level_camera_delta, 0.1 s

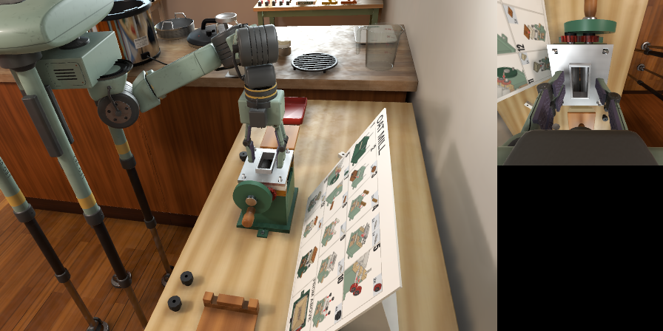R -5 483 679, 0 100 0, -97 0 24, 54. Base. Camera 645, -5 60 80, 100 9 0

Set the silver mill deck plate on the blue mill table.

R500505500500500500500
